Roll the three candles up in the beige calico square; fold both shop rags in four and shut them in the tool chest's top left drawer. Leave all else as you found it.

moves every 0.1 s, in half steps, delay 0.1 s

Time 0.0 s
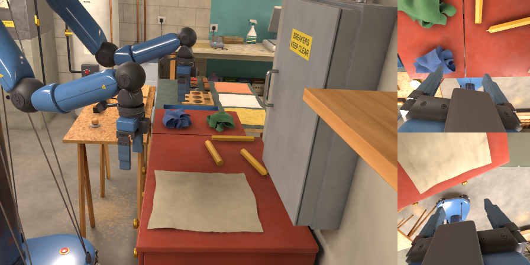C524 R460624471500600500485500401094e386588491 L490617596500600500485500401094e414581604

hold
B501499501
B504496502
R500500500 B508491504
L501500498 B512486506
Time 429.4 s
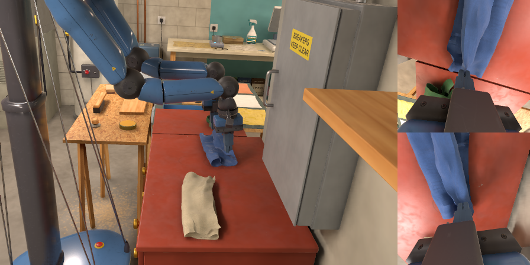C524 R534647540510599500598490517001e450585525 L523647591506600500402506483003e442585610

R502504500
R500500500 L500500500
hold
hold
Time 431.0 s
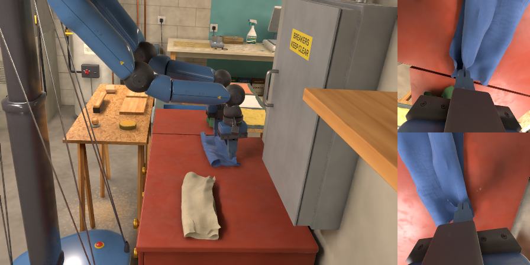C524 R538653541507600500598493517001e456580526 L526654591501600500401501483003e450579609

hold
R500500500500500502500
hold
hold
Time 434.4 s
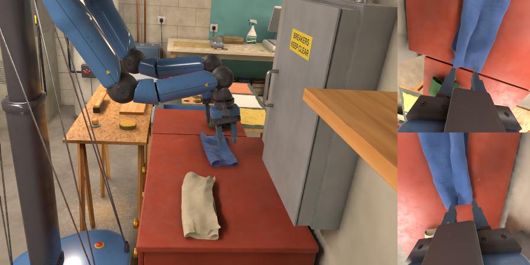C524 R532637538517599500597483517038e444588524 L523638591513599501402513482039e439587611

R492504495501504488500 L496504498501504488500
R489506493503504482500 L494504498503504482500
R487508493504506476500 L494506498504506474500
R485508491504506474500 L492508499504508472500
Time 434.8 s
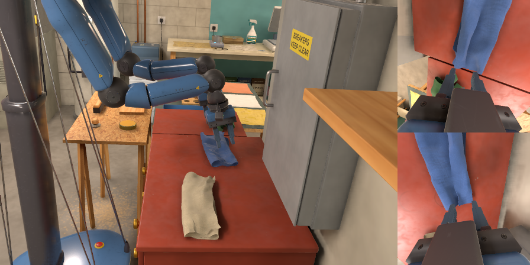C524 R530639537528596502595472514038e437592522 L522639591524597502404524485039e433590611

R485508491504506472500 L494508498504506470500
R489510491504506472500 L496510498504506470500
R495516492504506474500 L498514498504506470500
R499520492504506474500 L504518498504506470500
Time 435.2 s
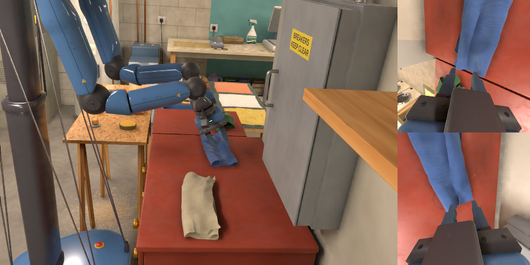C524 R528641535550587503586450508038e420598519 L521642591548587503413548492039e417597614

R502520494504504476500 L506520500504504474500
R504518496503502480500 L504518500502504478500
R504514498501502488500 L502514500501502484500
R504510498501502492500 L502510500501500490500
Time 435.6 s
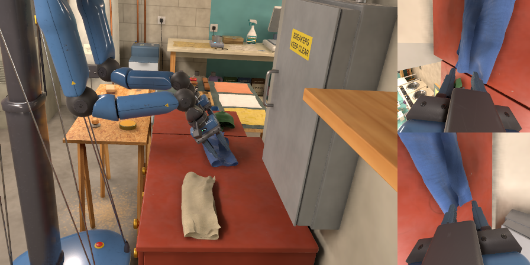C524 R528645534562578503578438505038e413600518 L522646590562578504422563495039e410599616

hold
hold
hold
R500500500 L502500500
R502502500500500502500 L504504500500500504500
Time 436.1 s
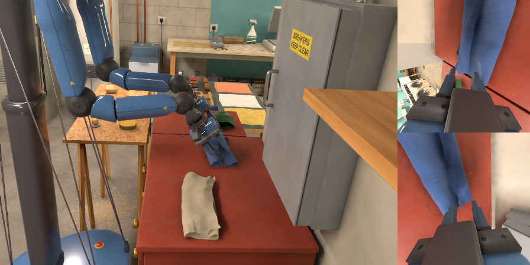C524 R529646533563577503577436504038e413600518 L522646590564577504423564496039e410599616

R506508502500500504500 L506508500499500508500
R510510501500500506500 L508510499499502512500
R512512499499500508500 L510514501499502514500
R512514499499500508500 L512516501499500514500
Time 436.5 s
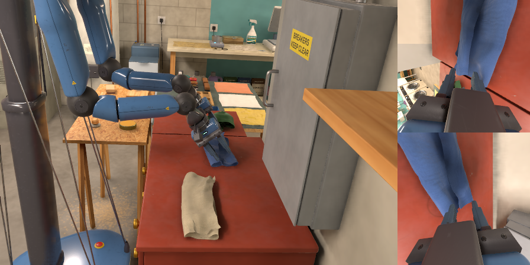C524 R530648534561579503579439504038e417599519 L524648590559581503419559496039e415598615

R510516499501500508500 L508516501499500512500
R508512499500500506500 L506512500499500510500
R504508500 L504508500501500508500
R502506502500500502500 L502504500500500504500
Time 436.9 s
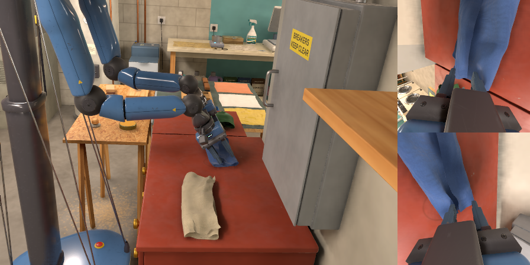C524 R532651533557582503582443504038e420598519 L526652590552585502415552496039e419596614

hold
R500500500500500500503
hold
L500500500
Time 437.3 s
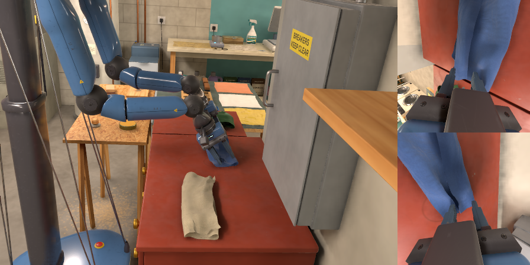C524 R533652534556583503583444504038e421598519 L526652590550586503414550496039e421596614

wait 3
R500500500
R502500500
R504500502
R508498501
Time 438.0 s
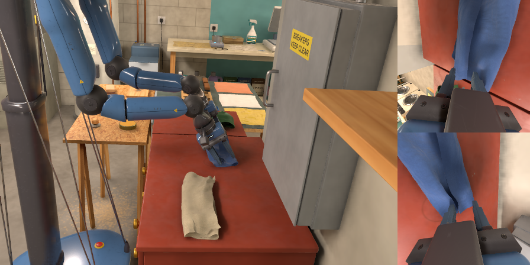C524 R533652534556583503583444504041e421598519 L526652590550586503414550496039e421596614

R510498501500500498500
R512500499
R512498501500500496500
R512498501
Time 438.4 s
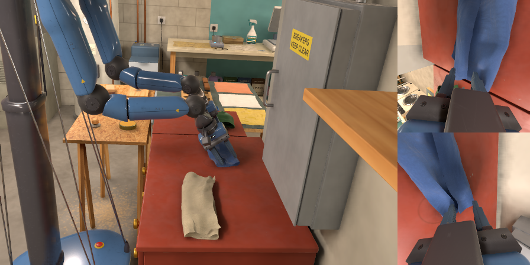C524 R535651534557582503582443504041e423598519 L526652590550586503414550496039e421596614

R510498501
R508498499500500498500
hold
R502500500
